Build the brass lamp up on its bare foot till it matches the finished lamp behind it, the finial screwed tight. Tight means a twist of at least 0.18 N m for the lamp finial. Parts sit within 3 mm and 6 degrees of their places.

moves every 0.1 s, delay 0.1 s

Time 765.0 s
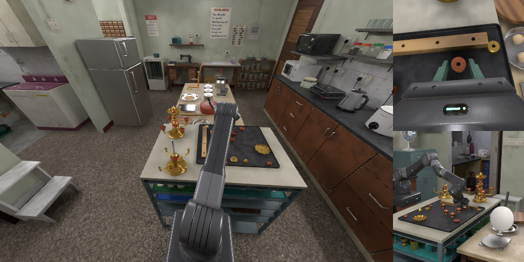C538 R531666457433574505507500600048e534576381

R499499499500500500460
R500499499500500500460
R500499499500500500490
R499499499500500500490
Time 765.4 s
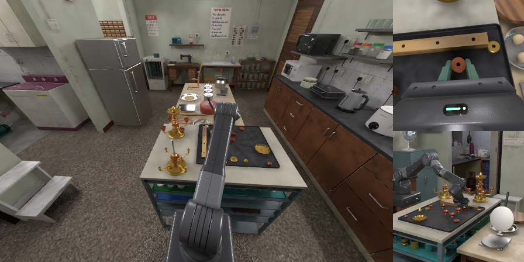C538 R531666457433574505507500600033e534576381

R499499499500500500490
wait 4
R500482499
R499464499
R496453494501499500500
R491452488500498500500
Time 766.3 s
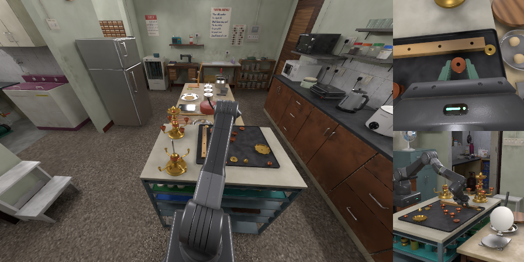C538 R531661457433574505507500600033e533571379

R484456478500495500500
R477465468500493500500
R472472461500493500500
R471476458499492500500
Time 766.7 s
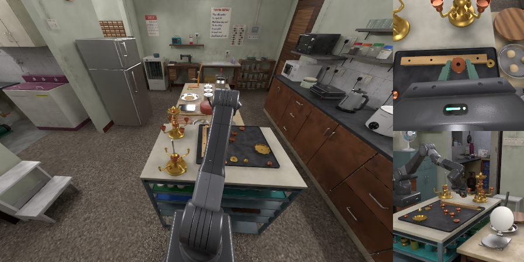C538 R524641449433575501501499600033e528555371

R470478458499491500500
R470478458499491500500
R470478458500491500500
R471478458500492501500
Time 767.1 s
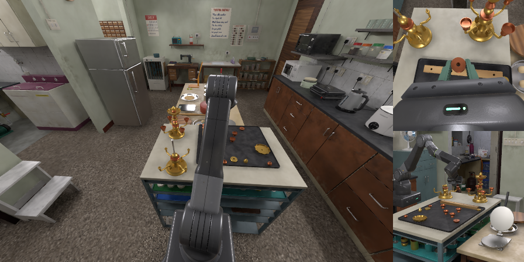C538 R512631431434575493489500599033e520540359

R471478458499492501500
R471478458499491500500
R470478458500491500500
R471478458500492500500
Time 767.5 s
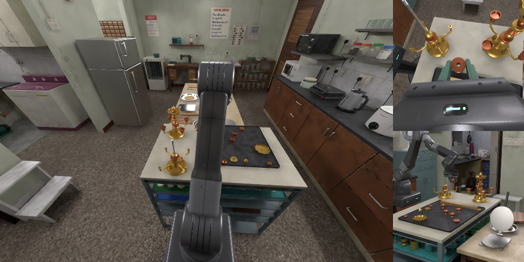C538 R499622413435574485477500597033e513528346

R471478458500492500500
R471478458500491500500
R471478458499491500500
R473479461499492501500
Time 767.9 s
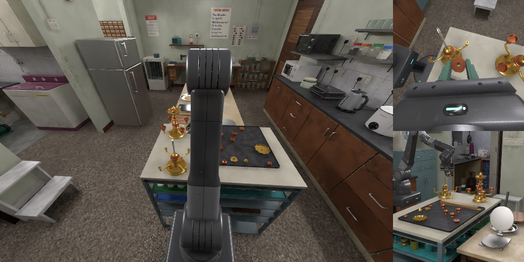C538 R486612396438575477465499594033e506519331

R479484469500494501500
R486489478500496500500
R493494489
hold
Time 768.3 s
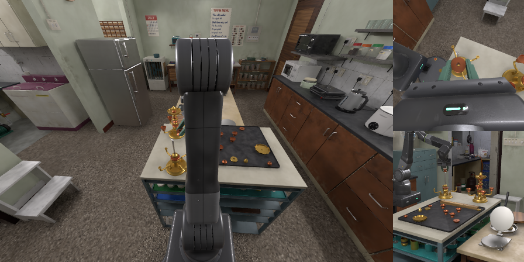C538 R477606382440575472457500590033e503515319

R500499500
hold
R500499499
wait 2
R501500499
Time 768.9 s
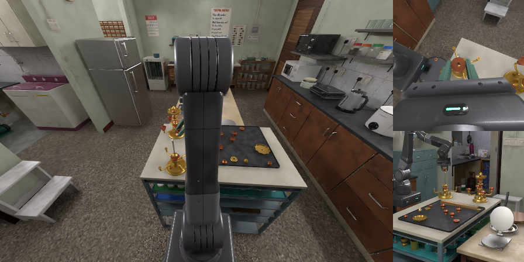C538 R476605382440575471457500590033e503515318

hold
hold
hold
R491500495
R483501491
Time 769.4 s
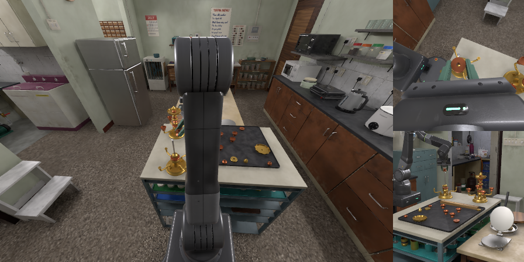C538 R477605382440575471457500590033e503515318

R481502489
R484503491
R490504494
R495505496
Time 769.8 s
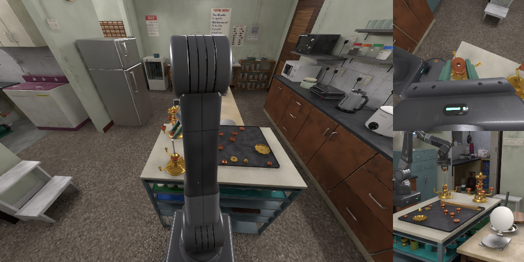C538 R469606378440575471457500590033e501514315

R499507498
R500510499
R500518499
R500526499
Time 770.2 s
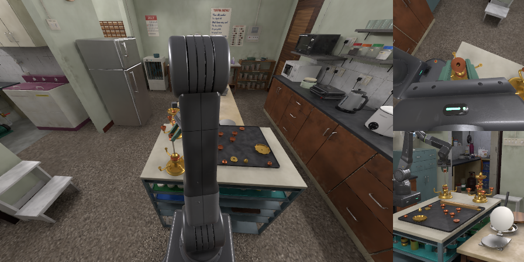C538 R468610378440575471457500590033e500514316

R501533500
R500537499
R500537499
R501535499
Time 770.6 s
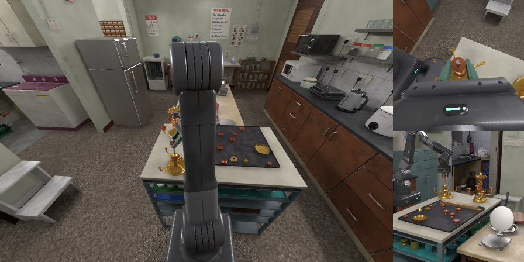C538 R468624378440574471457500590033e499517325

R501529499
R500520499
R500510499
hold
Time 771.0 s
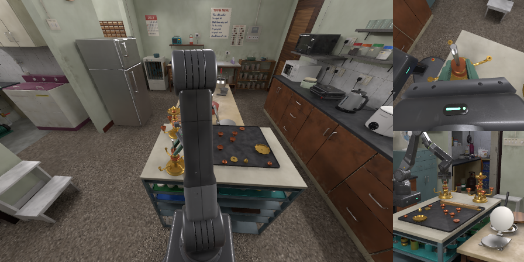C538 R468636377440574471457500590033e498521334

hold
R501500499500500500516
hold
hold
R500500499
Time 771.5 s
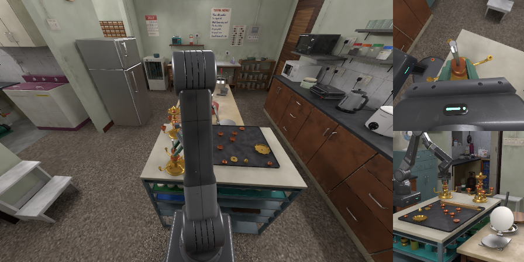C538 R468637378440574471457500590033e498521335

hold
hold
R502497500
R510487504
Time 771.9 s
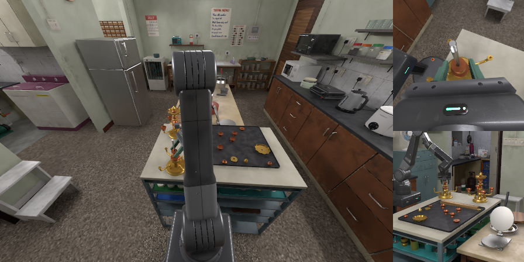C538 R468637378440574471457500590049e498521335

R521477508
R534476511500499500500
R543483512500498500500
R547497509500497500500
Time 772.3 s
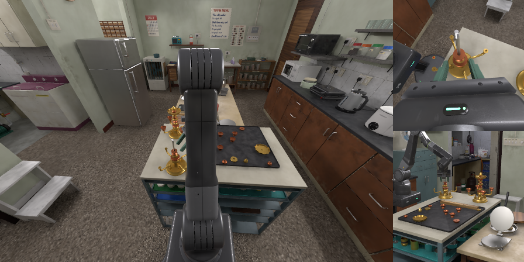C538 R479629382440575471456500590049e502520332

R549509506500497500505
R549515505500497500500
R549517505500497500500
R549517505500497500500
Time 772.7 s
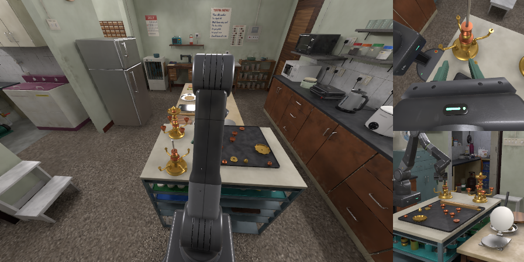C538 R500633385441574468452500588049e511524338

R549517505500497500500
R549517505500497499500
R549516505500497499505
R549516505500497500500
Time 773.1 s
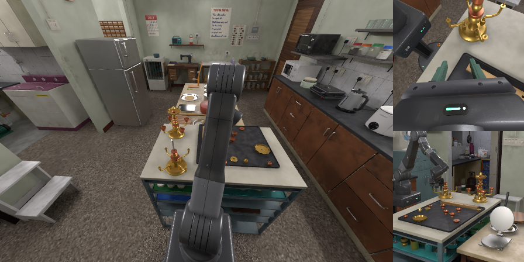C538 R522640387443574465448500586059e521531348

R549517505500497500500
R548517505500497499500
R548517505500497499500
R547516505500497499500
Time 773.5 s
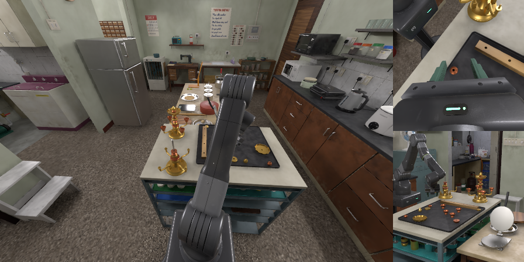C538 R543647390444574463445500583059e533540355

R545515504500497499500
R535512503
R523508502500499500500
R510503501
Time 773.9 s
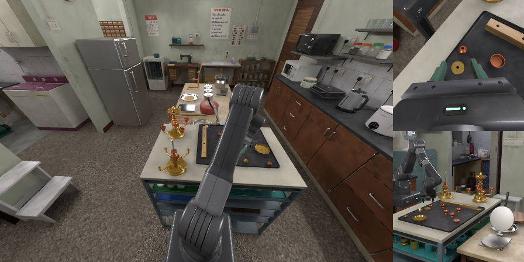C538 R561654392445574461442500581059e544550360

hold
R499499499
hold
R499502499
R495515496
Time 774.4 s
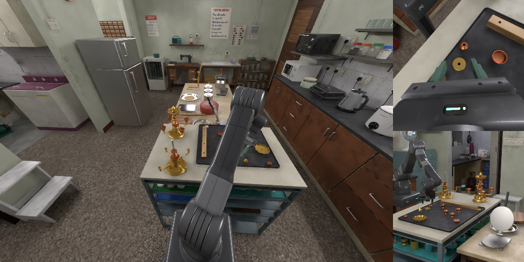C538 R563654392446574461442500581059e546552361

R492527493501499500500
R492528493
R494520495
R497510497
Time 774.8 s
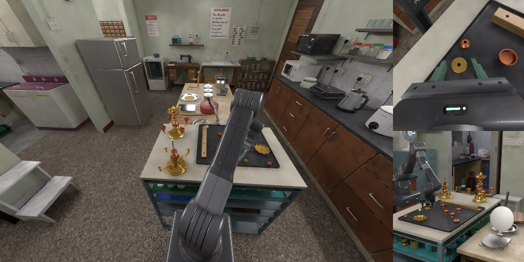C538 R561663390446574461441500581059e547555363

hold
R499500499
R499499499500500499460
R499499499500500500460
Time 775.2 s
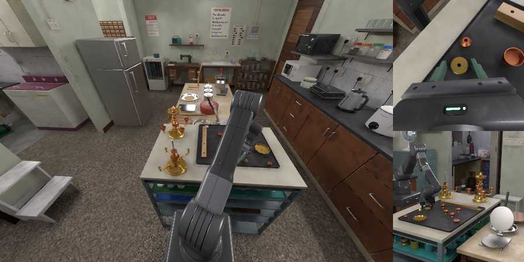C538 R560666389446574461441500581059e547557364

R499499499500500500460
hold
R499499499500500500460
R499499499500500500490
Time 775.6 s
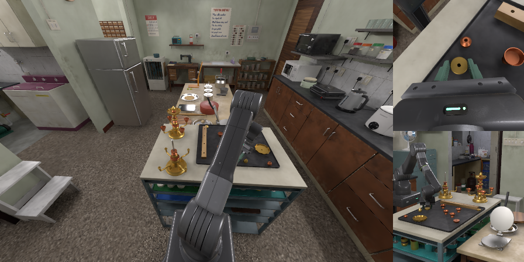C538 R560666389446574461441500581040e547556364

R499499499500500500490
R499499500500500500490
hold
hold
hold
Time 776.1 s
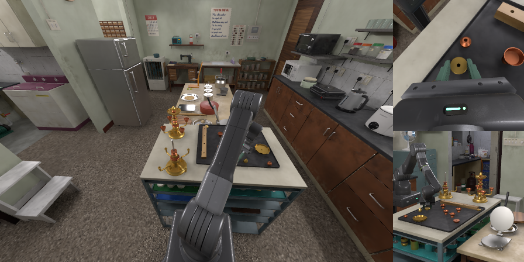C538 R560666390446574460441500581040e547557364

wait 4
R498499499
hold
hold
hold
R499481499
R498462499
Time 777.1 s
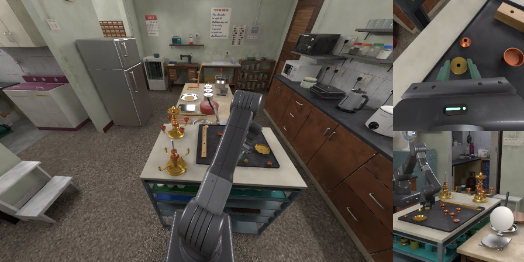C538 R560666390446574460441500581040e547557364

R492450498
R484450498
R471456497
R459465496
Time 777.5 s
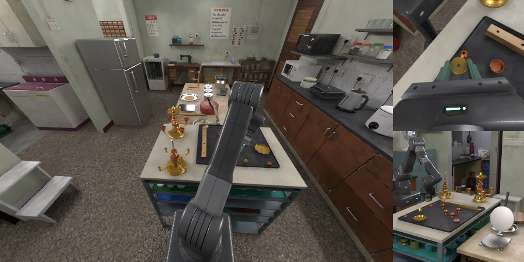C538 R557648389446575461441500581040e541545357

R452471495
R450474495
R449475495
R449475495
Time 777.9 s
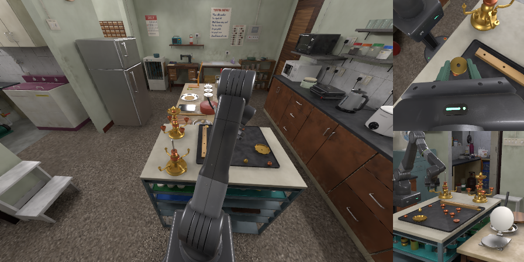C538 R540636388446574461441500581040e528533349

R449475495
R448476495
R449476494
R449475495
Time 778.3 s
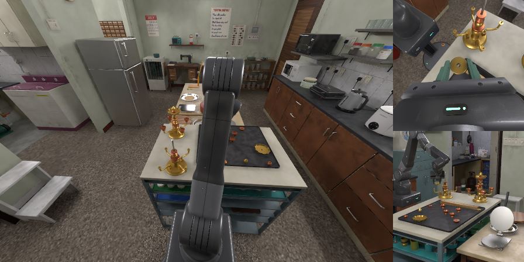C538 R515624386446575460441500581040e516525340

R449475495
R449476495
R450476495
R452477495
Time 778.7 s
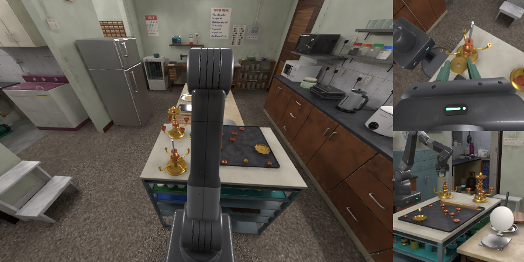C538 R493614384446575460441500581040e507519330

R462481496
R474487498
R487493499
hold
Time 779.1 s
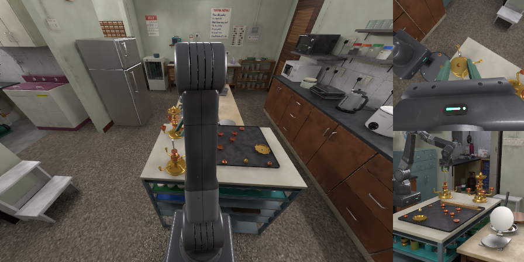C538 R477606383446574460441500581040e501517324

hold
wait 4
R501499499
hold
hold
